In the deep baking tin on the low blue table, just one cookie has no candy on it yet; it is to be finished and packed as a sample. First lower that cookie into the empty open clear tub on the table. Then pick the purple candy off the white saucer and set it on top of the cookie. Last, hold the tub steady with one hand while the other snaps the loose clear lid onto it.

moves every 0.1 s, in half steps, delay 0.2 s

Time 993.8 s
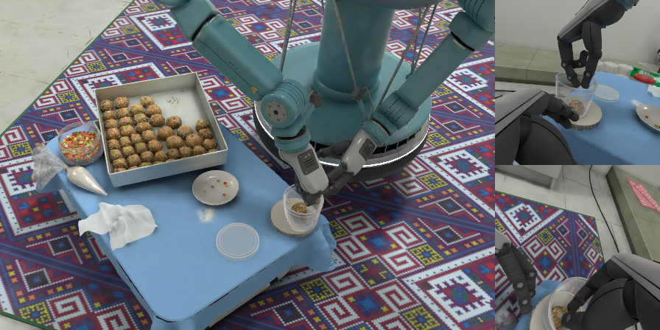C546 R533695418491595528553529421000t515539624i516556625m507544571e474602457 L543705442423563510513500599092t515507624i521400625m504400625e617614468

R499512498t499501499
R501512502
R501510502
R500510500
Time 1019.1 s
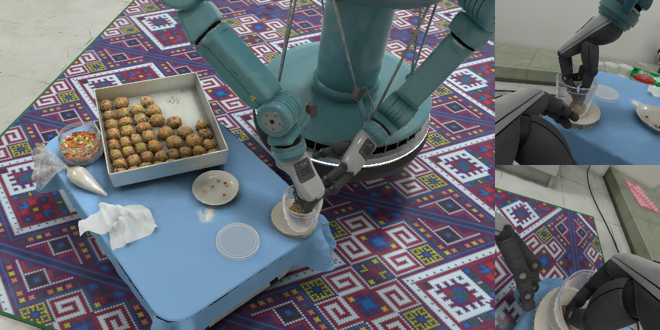C546 R532701418493597525553525419000t515542624i517554625m506544569e476603458 L543705442423563510513500599092t515507624i521400625m504400625e617614468

Rm500500499
hold
Rm500500501
hold
R500498500
R500496500
R500492500
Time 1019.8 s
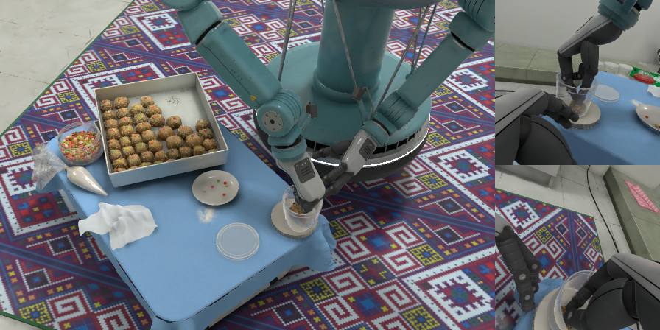C546 R533701418493597525554525419000t515542624i517553625m506544568e476603458 L543705442423563510513500599092t515507624i521400625m504400625e617614468

R500490500t500502499
R499486498i500498500
R499484498
R502482499i500498499
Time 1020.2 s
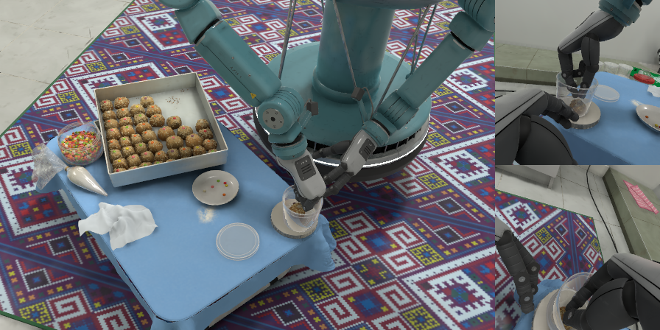C546 R533699418493597525553525419000t515542624i517553625m506544568e475603458 L543705442423563510513500599092t515507624i521400625m504400625e617614468

R503480498
R500478497i500498499
R499478498
R502480499
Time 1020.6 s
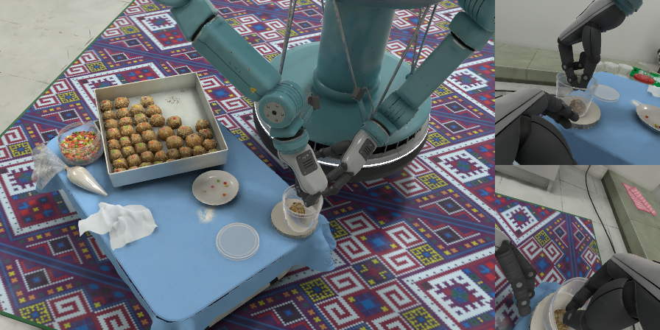C546 R533695417493597525553525419000t515542624i517553625m506544568e472602458 L543705442423563510513500599092t515507624i521400625m504400625e617614468

R502482499t501503499
R500486500
R500490500
hold
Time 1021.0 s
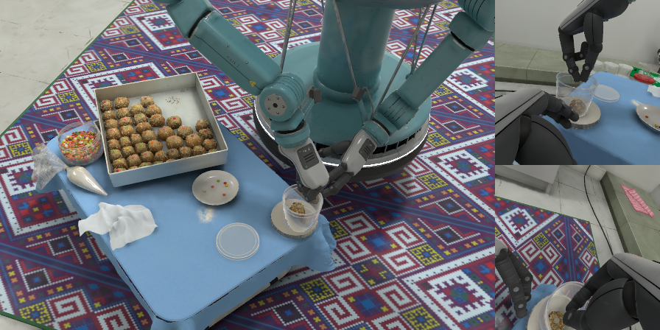C546 R533691417493597525553525419000t515542624i517554625m506544568e470601458 L543705442423563510513500599092t515507624i521400625m504400625e617614468

R500498500
hold
hold
hold
R501488502500502500500 L509500491500502500500
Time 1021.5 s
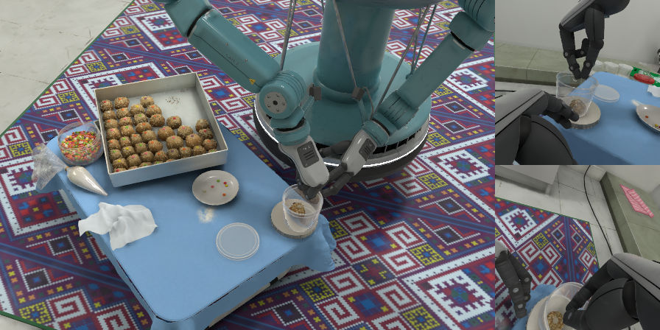C546 R533690417493597525553525419000t515542624i517554625m506544568e470601458 L543705442423563510513500599092t515507624i521400625m504400625e617614468

R501478502497508500500 L520500483500504500500
R501484502494518502500e491506519 L532500472499508498500
R500494503490528503500e501516532 L538498464499510498500
R500498503487534502500i500497499 L544500458498512497500
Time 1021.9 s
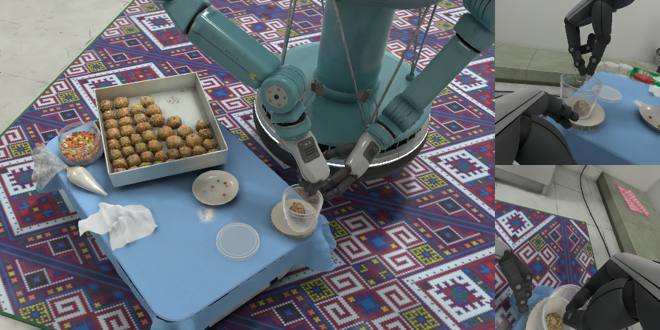C546 R533687417494597523548523415000t515542624i517554625m506544568e468601460 L547705439424564512516500599092t515507624i521400625m504400625e621614466

R501498504487536502500 L543500457498510497500
R502498503487536502500 L533500451499508498500
R502498503487536502500i501497499 L527500448
R502498503487536502500 L519500444500502500500
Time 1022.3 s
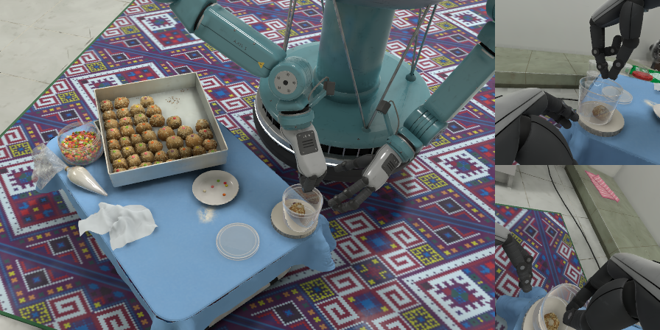C546 R533687418498599516524516404000t515542624i516554625m506544568e471606469 L555705430426565517523501597092t515507624i521400625m504400625e629613458

R502500503487536502500 L515500442
R501500504485534503500e528516529 L514500441
R501500504485534503500 L511502445
R502498503487534502500 L509502454
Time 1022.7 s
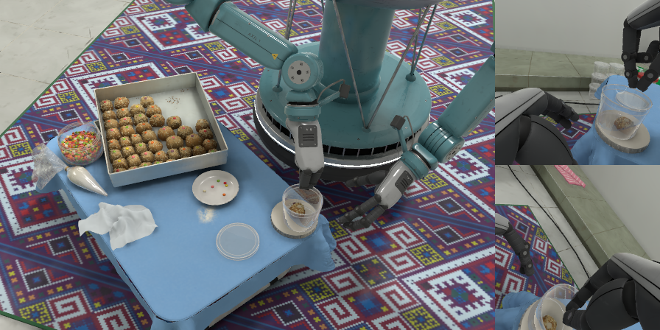C546 R534686418499600506498506400000t515542624i517553625m506544568e476610476 L559705418426565518524501597092t515507624i521400625m504400625e629613449

R502498503487536502500 L506500468
R501500504487536502500 L504500482
R502500503487534502500
R502500503490530503500 L500500500
